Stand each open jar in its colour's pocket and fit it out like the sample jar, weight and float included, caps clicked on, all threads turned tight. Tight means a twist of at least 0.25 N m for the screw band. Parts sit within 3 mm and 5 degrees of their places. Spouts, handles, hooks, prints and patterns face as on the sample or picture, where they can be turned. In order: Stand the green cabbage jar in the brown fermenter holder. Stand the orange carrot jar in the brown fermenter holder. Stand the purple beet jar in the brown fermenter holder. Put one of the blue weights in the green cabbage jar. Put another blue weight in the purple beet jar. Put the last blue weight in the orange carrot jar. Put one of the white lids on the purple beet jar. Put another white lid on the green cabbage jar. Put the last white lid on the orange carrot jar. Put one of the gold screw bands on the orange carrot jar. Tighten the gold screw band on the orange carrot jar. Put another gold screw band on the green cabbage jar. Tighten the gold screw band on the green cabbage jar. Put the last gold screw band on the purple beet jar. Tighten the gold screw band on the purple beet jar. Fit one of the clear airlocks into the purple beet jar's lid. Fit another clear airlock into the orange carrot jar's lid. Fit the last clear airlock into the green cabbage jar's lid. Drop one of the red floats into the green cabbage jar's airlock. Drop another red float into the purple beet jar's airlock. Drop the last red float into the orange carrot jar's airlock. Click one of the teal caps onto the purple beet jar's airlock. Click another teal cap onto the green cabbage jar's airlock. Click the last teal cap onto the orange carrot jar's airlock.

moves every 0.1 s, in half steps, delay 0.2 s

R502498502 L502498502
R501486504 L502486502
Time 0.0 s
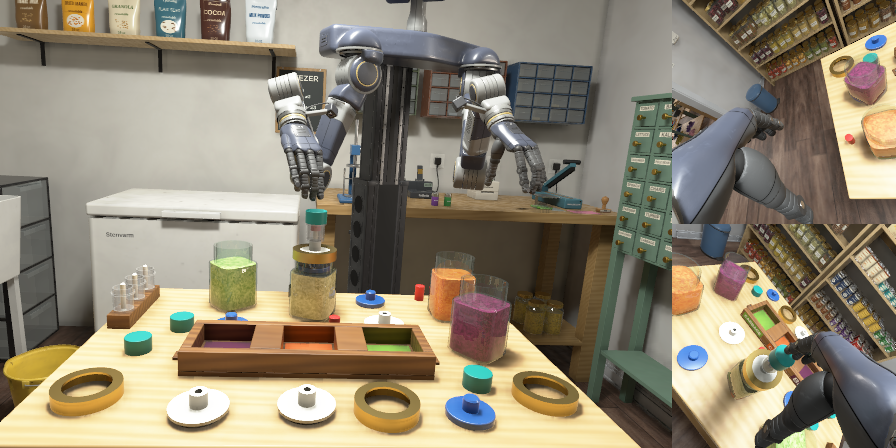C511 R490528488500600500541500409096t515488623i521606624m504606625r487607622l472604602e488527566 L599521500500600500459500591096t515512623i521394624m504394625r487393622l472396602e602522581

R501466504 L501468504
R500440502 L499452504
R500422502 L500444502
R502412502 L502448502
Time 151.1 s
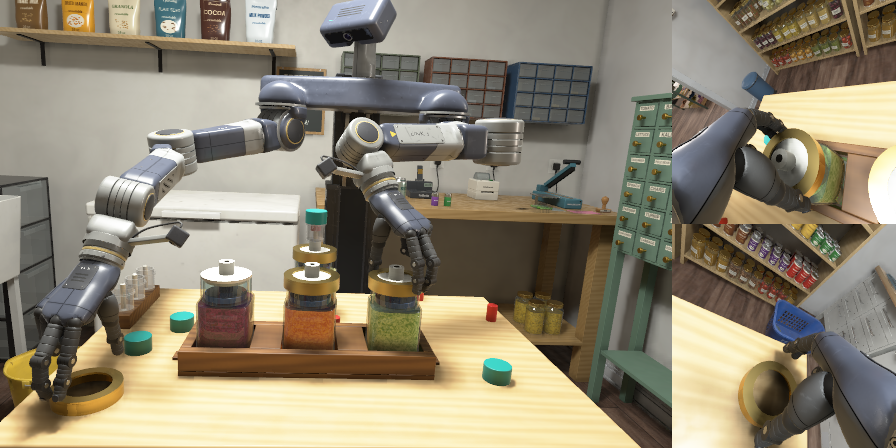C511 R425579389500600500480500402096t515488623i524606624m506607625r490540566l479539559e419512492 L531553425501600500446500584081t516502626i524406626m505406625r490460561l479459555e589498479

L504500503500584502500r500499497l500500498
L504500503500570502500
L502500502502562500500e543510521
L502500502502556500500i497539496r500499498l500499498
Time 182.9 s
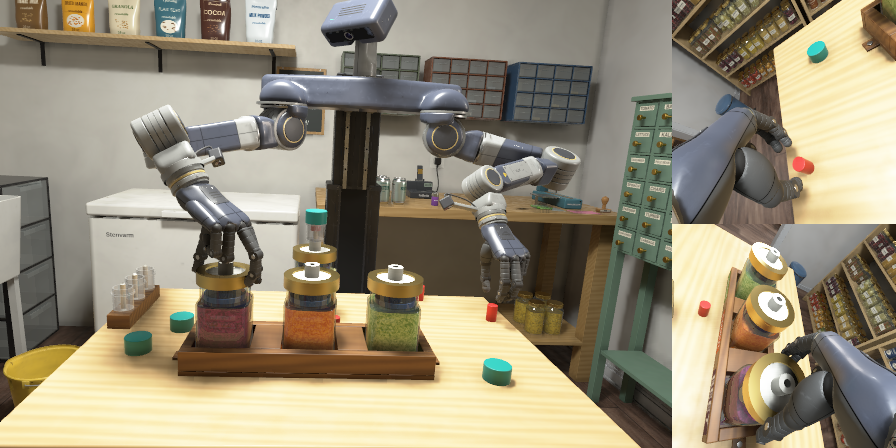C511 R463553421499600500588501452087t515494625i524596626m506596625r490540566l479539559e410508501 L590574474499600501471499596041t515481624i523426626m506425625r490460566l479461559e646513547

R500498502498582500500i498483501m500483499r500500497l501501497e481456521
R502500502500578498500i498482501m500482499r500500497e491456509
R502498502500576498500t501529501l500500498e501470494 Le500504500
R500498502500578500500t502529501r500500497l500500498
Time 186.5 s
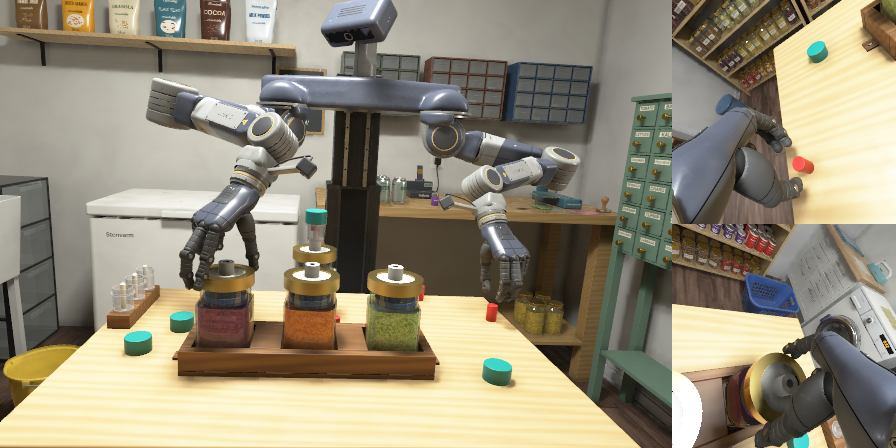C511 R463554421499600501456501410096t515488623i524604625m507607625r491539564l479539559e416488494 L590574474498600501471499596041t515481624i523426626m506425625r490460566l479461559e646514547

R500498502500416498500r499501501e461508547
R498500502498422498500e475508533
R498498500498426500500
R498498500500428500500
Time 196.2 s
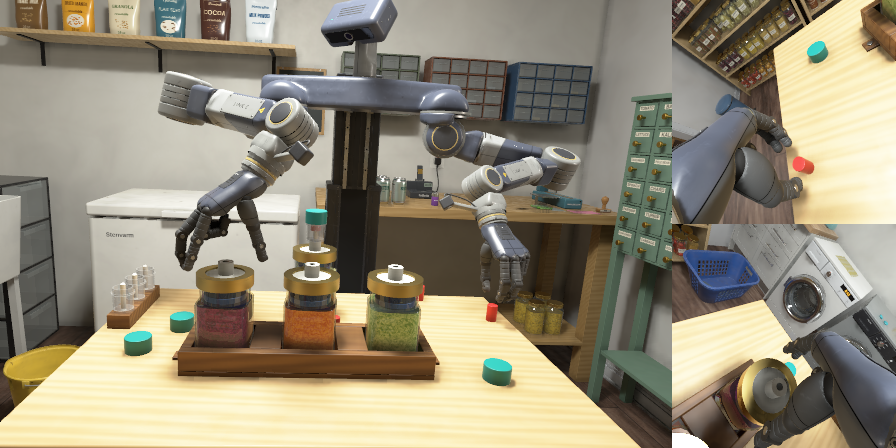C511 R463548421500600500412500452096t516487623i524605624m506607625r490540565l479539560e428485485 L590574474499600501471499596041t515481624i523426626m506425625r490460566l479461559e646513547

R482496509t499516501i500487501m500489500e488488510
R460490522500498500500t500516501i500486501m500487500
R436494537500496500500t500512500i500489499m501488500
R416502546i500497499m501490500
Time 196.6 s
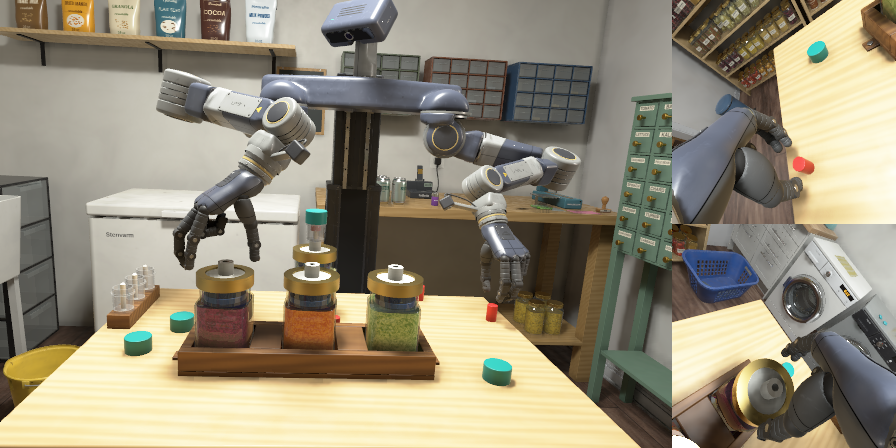C511 R458547424500600500413500451075t515503624i524592626m506595625r490540566l479539560e424483488 L590574474498600501471499596041t515481624i523426626m506425625r490460566l479461559e646513547

R405510550500498500500i500496500m500495500
R405516552500496500500m500496500e430524576
R407520551500496500500e435526581
R410522549500496500500e447516581
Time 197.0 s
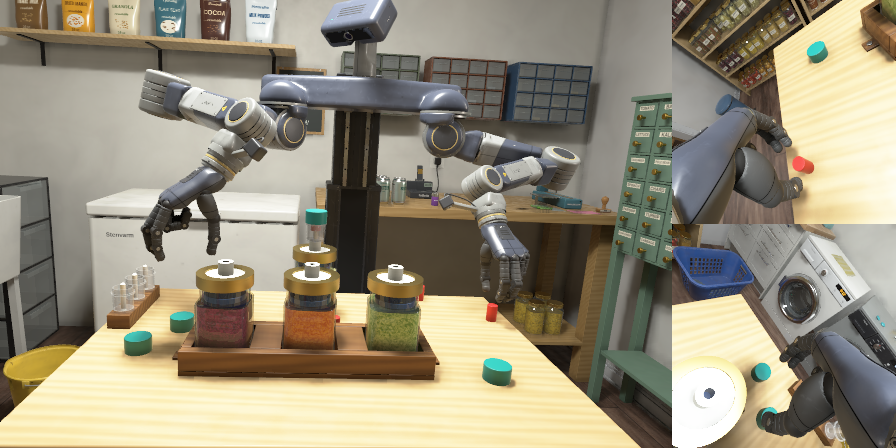C511 R440549433500600500414500449065t515507624i523587625m506588625r490540566l479539560e409485503 L590574474498600500471499596041t515481624i523426626m506425625r490460566l479461559e646513547

R409528551500496500500e454506586
R412532549500496500500
R423534543
R438536535500498500500
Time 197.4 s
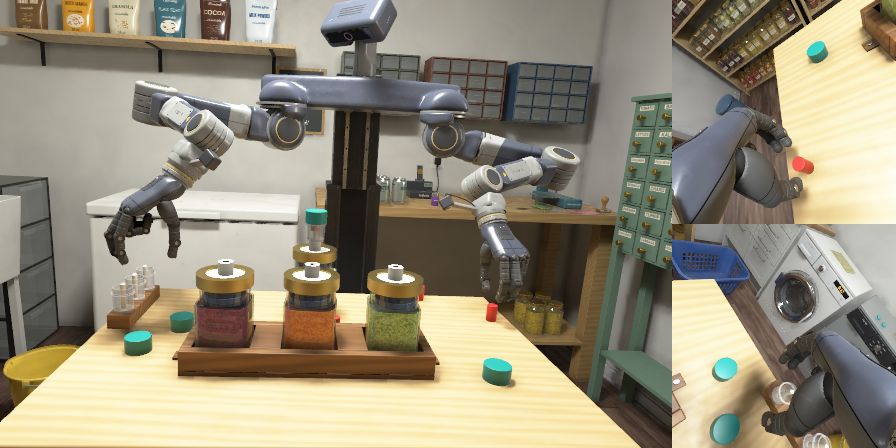C511 R420555444500600500415500447064t515507624i523586625m507587625r490540566l479539560e398487522 L590574474499600501471499596041t515481624i523426626m506425625r490460566l479461559e646513547

R458534524
R476530514500498502500e496510516
R489520508
hold
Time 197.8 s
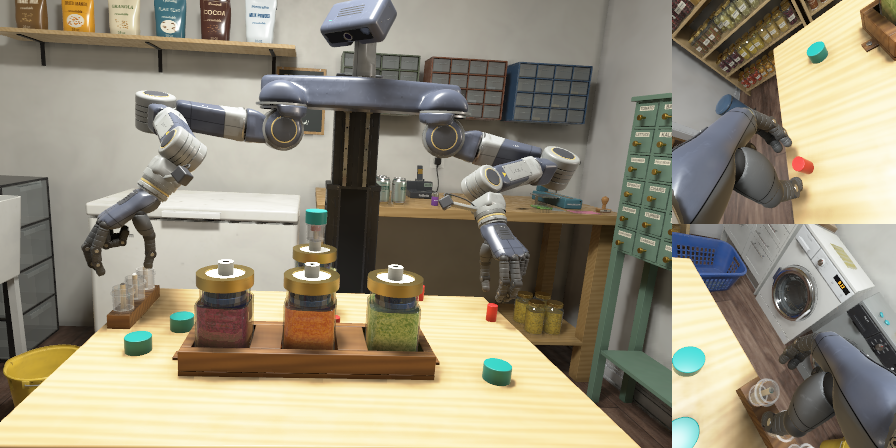C511 R409563449500600500416500445064t515507624i523586625m507587625r490540566l479539560e395491531 L590574474499600500471499596041t515481624i523426626m506425625r490460566l479461559e646513547

hold
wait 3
R502498500
hold
hold
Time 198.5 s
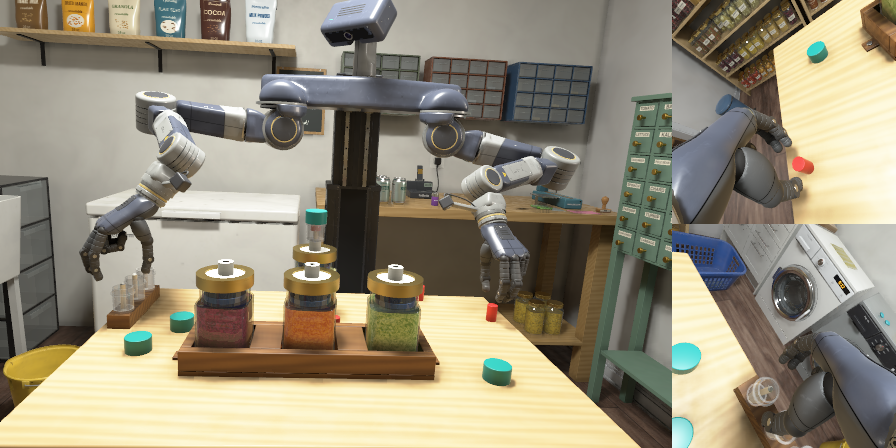C511 R409564450500600500416500445064t515507624i523586625m507587625r490540566l479539560e395491531 L590574474499600501471499596041t515481624i523426626m506425625r490460566l479461559e646513547

R500514502t500503500i500498500m500497500
R499532504t500506500i500495500m500495500
R500542502m500495500
R500544502t500505500i500495500m500495500e502526490
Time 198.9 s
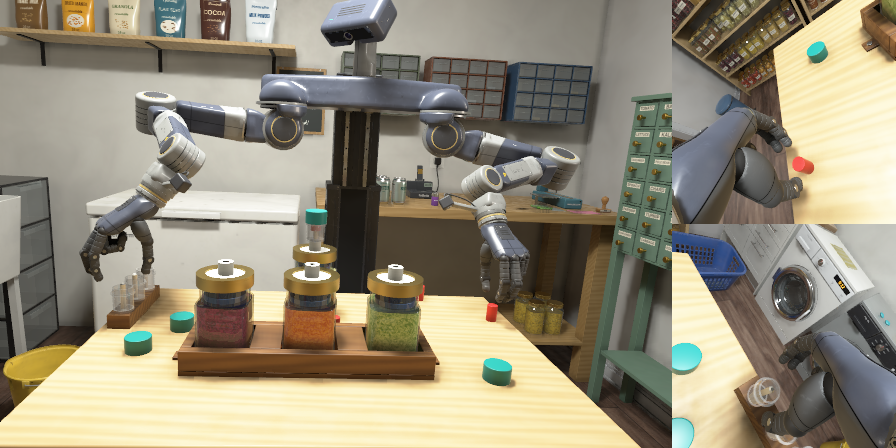C511 R409566450500600500416500445061t515509624i523585625m507585625r490540566l479539560e395494531 L590574474499600500471499596041t515481624i523426626m506425625r490460566l479461559e646513547

R500536502t500505500i500495500m500495500e503518492
R502524502i500495500m500495500e501512496
R502512502t500504500i500495500m500495500
Rt500504500i500495500m500495500
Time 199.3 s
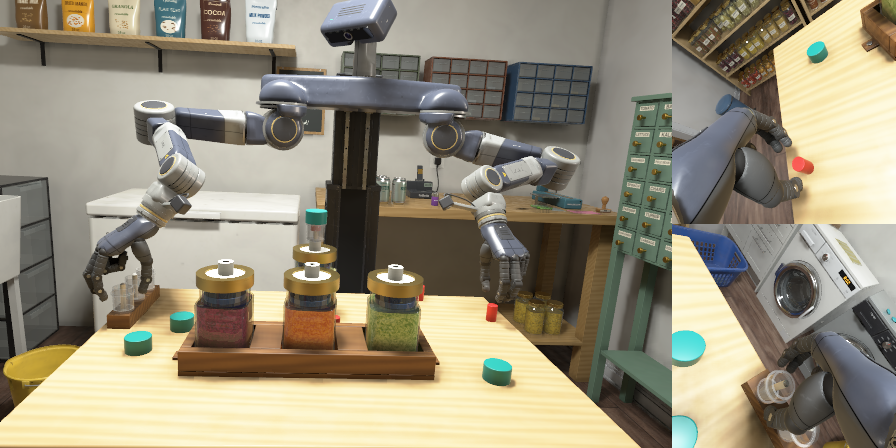C511 R409575450500600500416500445048t515515624i523578625m506578625r490540566l479539560e395498530 L590574474499600501471499596041t515481624i523426626m506425625r490460566l479461559e646513547

R500498502i500495500m500495500
Rt500504500i500495500m500495500
Rt500504500i500495500m500495500
Rt500504500i500495500m500495500
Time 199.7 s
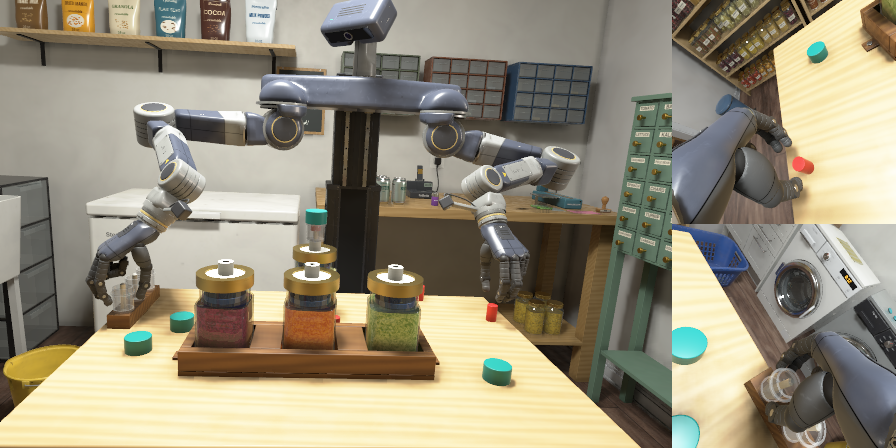C511 R409576450500600500416500445037t515519624i523572626m506572625r490540566l479539560e395498530 L590574474499600500471499596041t515481624i523426626m506425625r490460566l479461559e646513547

Rt500504500i500495500m500495500
Ri500497499m500498499
Rt501517496i499493498m500493497r500501498l500500498
Rt503528491i498488496m499488495r500500497l501500497
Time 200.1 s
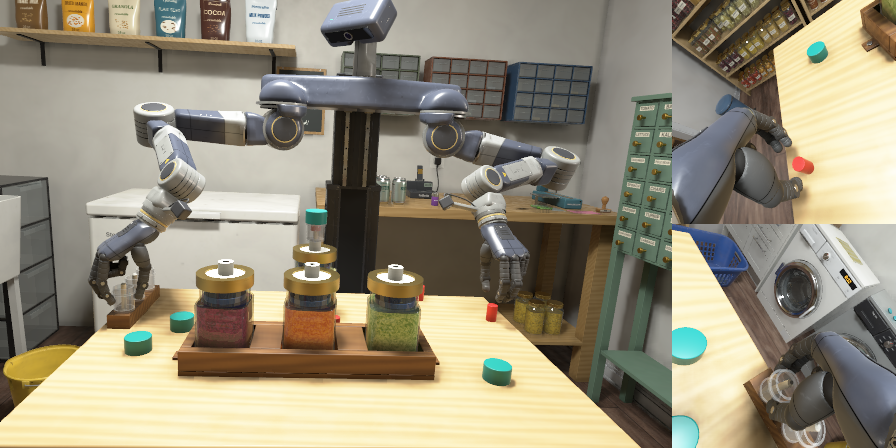C511 R409576450500600500416500445031t515521625i524567625m506568625r490540566l479539560e395498530 L590574474499600501471499596041t515481624i523426626m506425625r490460566l479461559e646513547

Rt503531489i498485495m499486494r500500497
Rt503530490i498483495m499485494r500500497l501501497
Rm500484494r500500497
Rr500500497l500500498
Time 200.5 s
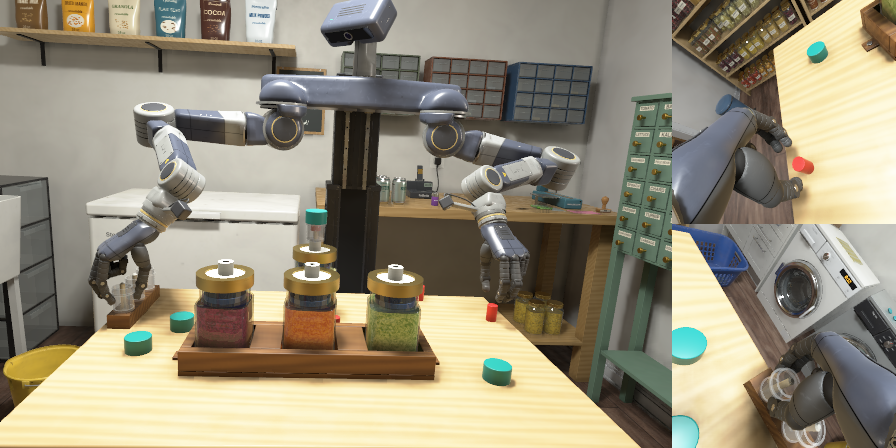C511 R409576450500600500416500445027t515525624i524567625m506567625r490540563l479539556e395498530 L590574474499600501471499596041t515481624i523426626m506425625r490460566l479461559e646513547

Rm500485494r500500497l500500498
R500490502
R500482502r500501497l500501498
R502470502
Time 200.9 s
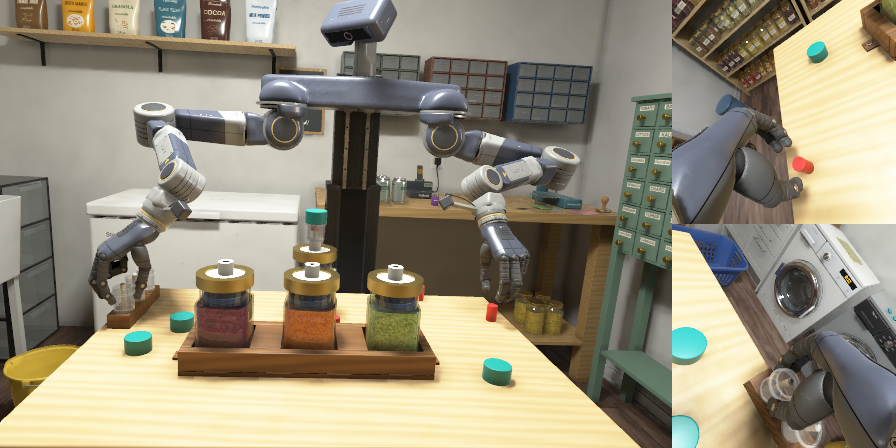C511 R409575450500600500416500445027t515524624i524567625m507567625r490540559l479540554e395498530 L590574474499600501471499596041t515481624i523426626m506425625r490460566l479461559e646513547

R504458501
R515438494500490498500r500501499l500501499e502462502
R530424486500478498500e504452499
R548422477500472500500e505454493
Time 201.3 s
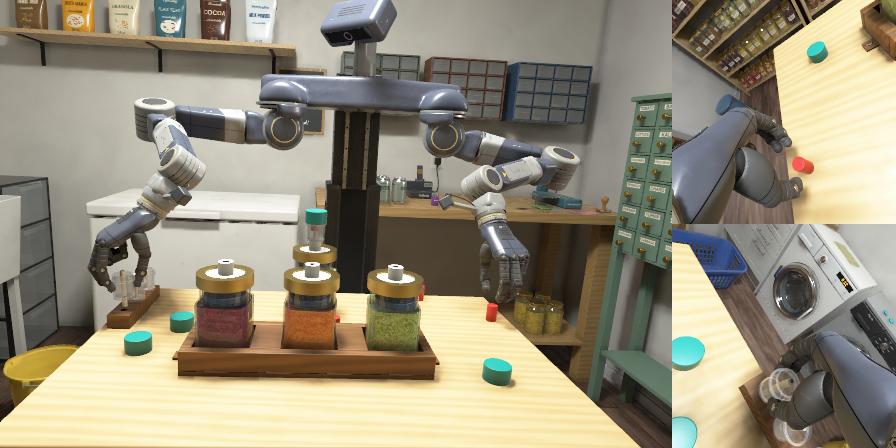C511 R410566449500600500418500443027t515524624i524567625m507567625r490541557l478541552e395493531 L590574474499600501471499596041t515481624i523426626m506425625r490460566l479461559e646513547

R561432471500470500500r499501499e509462479
R568442466500472500500
R572446464500472500500
R574450463500472500500
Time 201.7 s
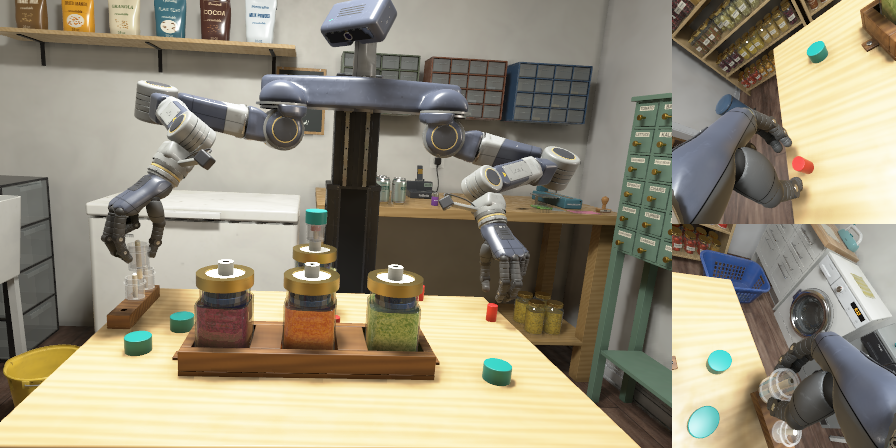C511 R423551442500600500432500426027t515524624i524567625m507567625r490542556l478542551e397484527 L590574474499600501471499596041t515481624i523426626m506425625r490460566l479461559e646513547

R574452463500472500500e515508454
R576456463500472500500e518514450
R577462461498474498500
R577464459498474500500e527518441
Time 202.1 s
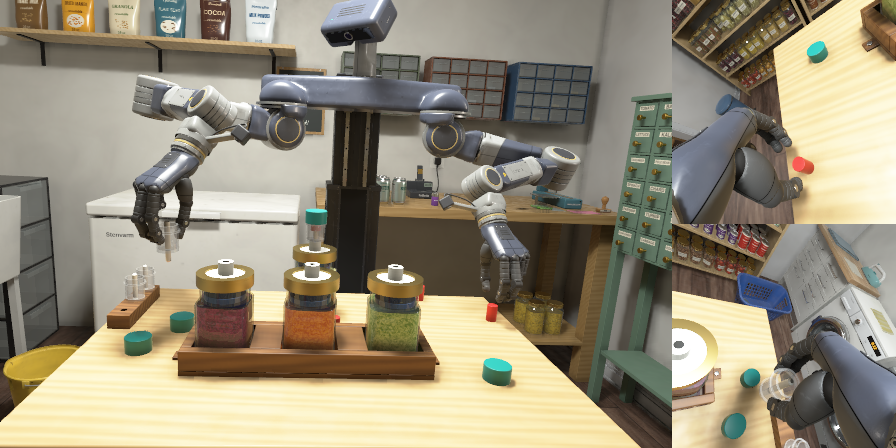C511 R442540433500600501452500412027t515524624i524567625m507567625r490542556l478542551e401484517 L590574474499600501471499596041t515481624i523426626m506425625r490460566l479461559e646513547

R579468461500472500500
R572476466500474500500
R559482471500478500500
R544494478498482498500
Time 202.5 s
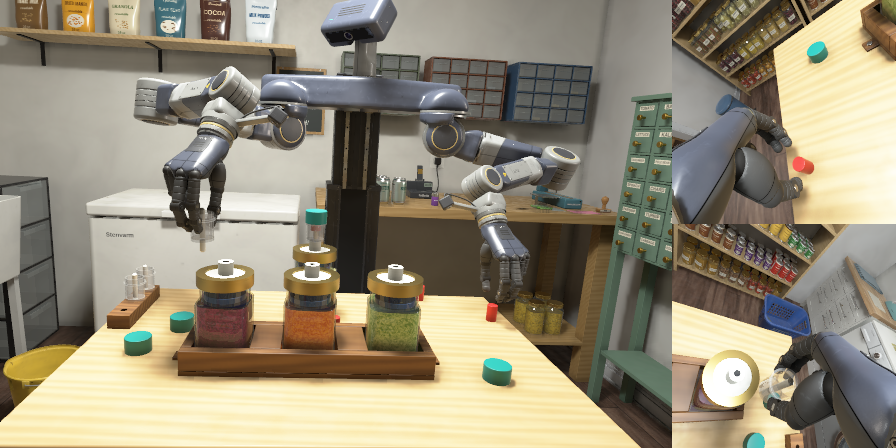C511 R458534424500600501470501405027t515524624i524567625m507567625r490542556l478542551e407486505 L590574474499600501471499596041t515481624i523426626m506425625r490460566l479461559e646513547

R528504486498484498500
R513504494
hold
hold
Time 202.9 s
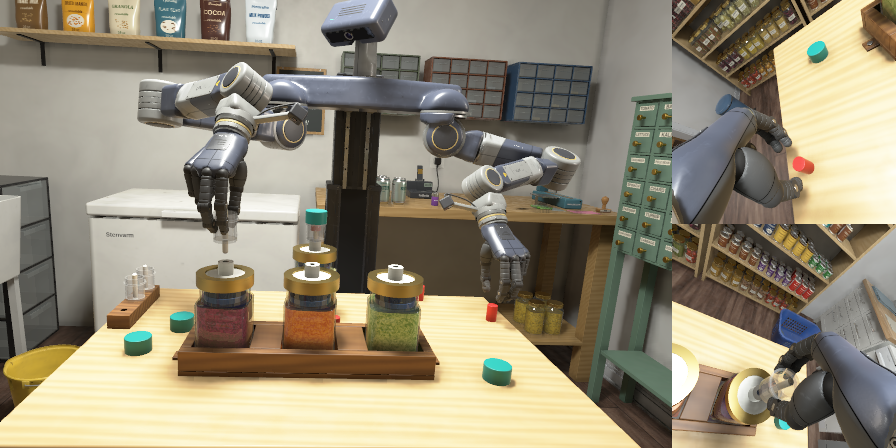C511 R463534421501600500479500402027t515524624i524567625m507567625r489542556l478542551e410488501 L590574474499600501471499596041t515481624i523426626m506425625r490460566l479461559e646513547

hold
hold
R499500504
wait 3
R500504502498500502500t504539483i497479492m499481491r500501500
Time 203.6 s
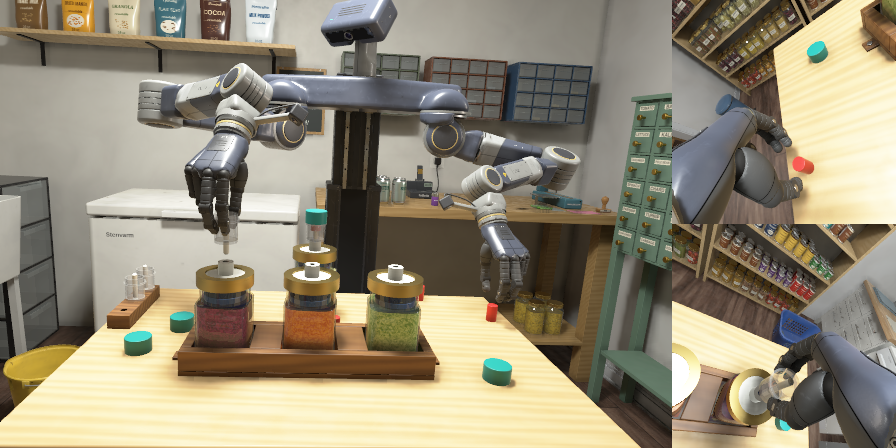C511 R463534421501600500479500402027t515524624i524567625m507567625r490542556l478542551e410488501 L590574474499600501471499596041t515481624i523426626m506425625r490460566l479461559e646513547

R500512502496500501500t505541482i497478492m499480491
R500516502t505542481i497477491l500500499
R500518502498500500500m498479490
R500518502e498504502
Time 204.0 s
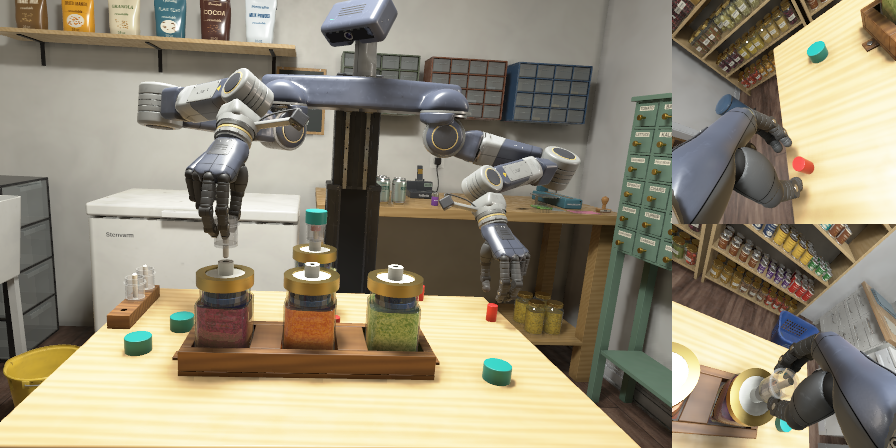C511 R463536421500600499479499402027t515525624i525567625m507567625r490543556l478542551e409489501 L590574474499600501471499596041t515481624i523426626m506425625r490460566l479461559e646513547

R499520504
R499524504
R498530502
R496534501
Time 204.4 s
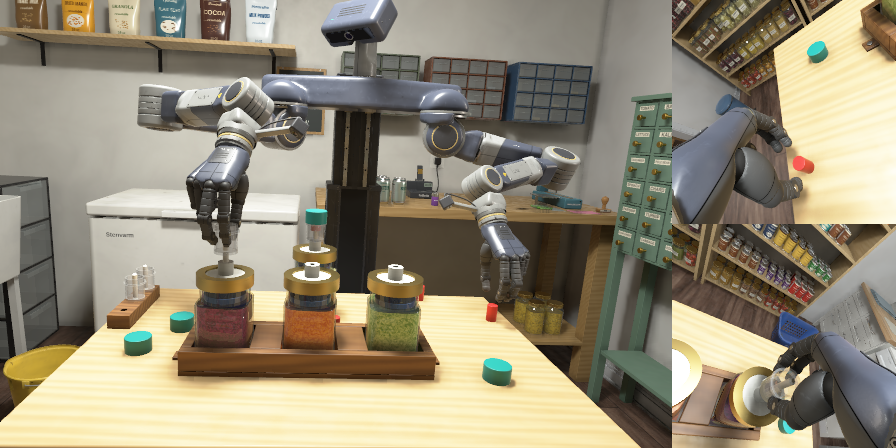C511 R464539421500600497479497402026t515525624i525566625m504566624r490543556l478542551e409490501 L590574475499600500471499596041t515481624i523426626m506425625r490460566l479461559e646513547

R496536501
R495534503
R497530504
hold
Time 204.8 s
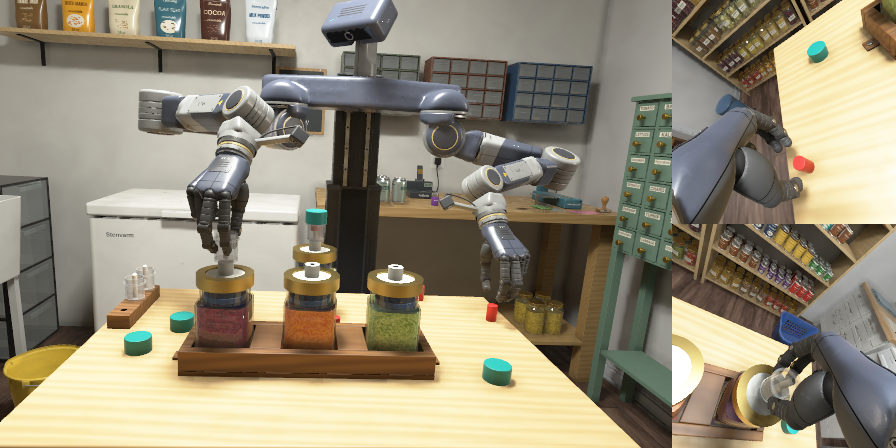C511 R464543421500600497479497402026t515525624i525566625m504566624r490543556l478542551e409492501 L590574475498600500471499596041t515481624i523426626m506425625r490460566l479461559e646513546

hold
R497514504t503533488i496484495m502485495
R497504506t501512498i499495499m501495499
R497504504t500499500i500501500m499500500
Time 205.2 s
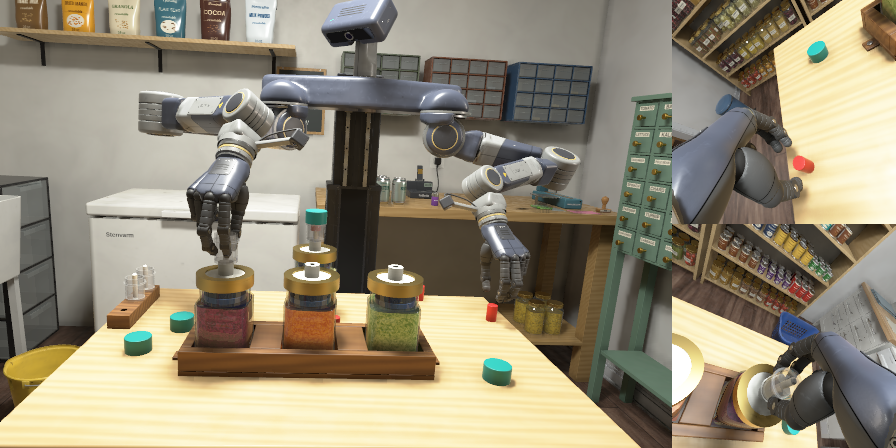C511 R463543421500600497479497402026t515525624i525566625m504566624r490543556l478542551e409493501 L590574474498600500471499596041t515481624i523426626m506425625r490460566l479461559e646513546

R497504504t500498500i501502500m499501500
R499500506t500498500i500503500m499503500
R499490506t500497500i500504500m500504500
R499470504t500489500i499512500m501514500r500498503l501499504e502480500
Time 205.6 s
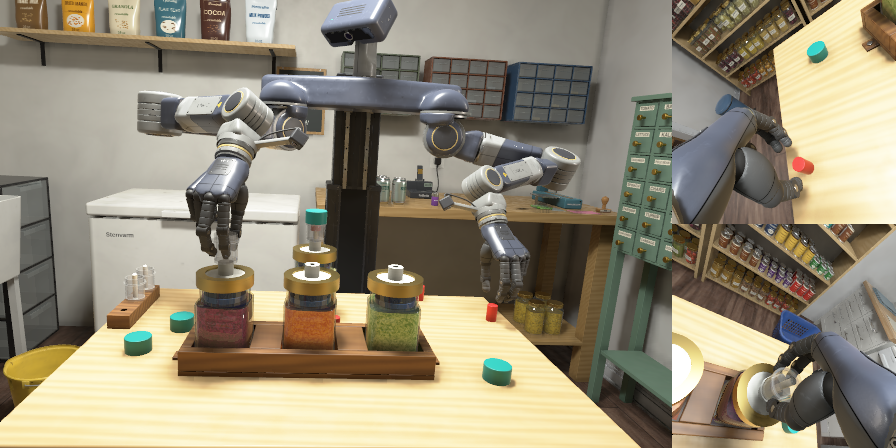C511 R463543421500600498479498402032t515522624i526569625m503568625r490543556l478542551e409493501 L590574474499600501471499596041t515481624i523426626m506425625r490460566l479461559e646513547

R500454502t500485500i499518500m502518501r500497504l500499503e504472499
R500446502i499513500m502513501r500498506l501498505e502472502
R495450505t500494500i499506500m502505500r500500504l500499503e501474504
R466474527500512500500t500499500r500500503
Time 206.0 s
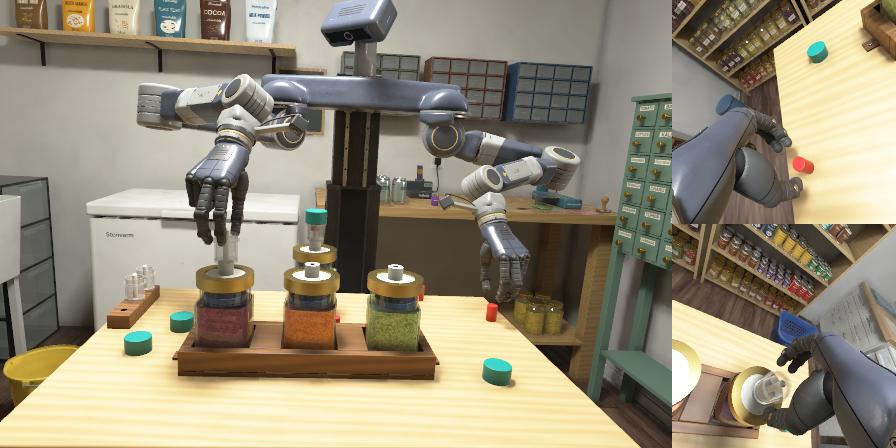C511 R463533421500600498479498402063t515507624i525586625m505586626r490540561l478540555e409487501 L590574474499600501471499596041t515481624i523426626m506425625r490460566l479461559e646513547

R436500551500524500500r500500502l500500502
R424520561500526500500r500500502
R422530561502526500500r500500502l501500502e464508561
R424536561502528500500r500500502e468506564
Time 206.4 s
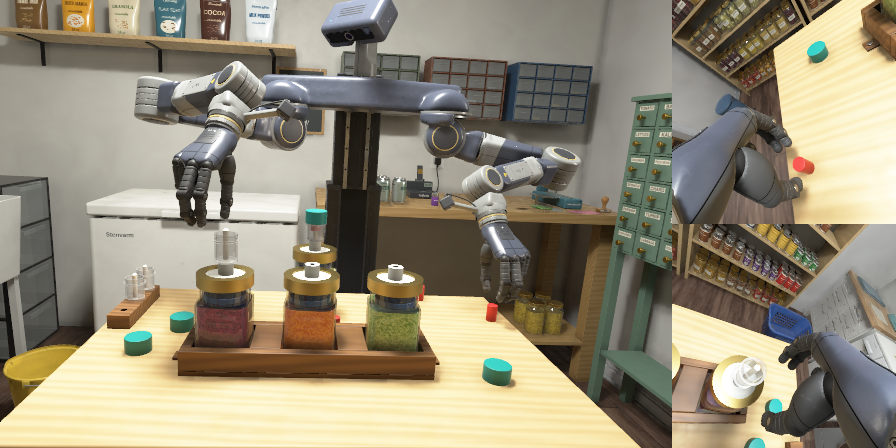C511 R452533430500600498466498406064t515507624i524586625m506586625r490540564l478539557e403487511 L590574474499600501471499596041t515481624i523426626m506425625r490460566l479461559e646513547

R426536560500528500500l501500501
R428538558502528500500l500500501
R426540558502528500500
R426542558500528500500e482518566
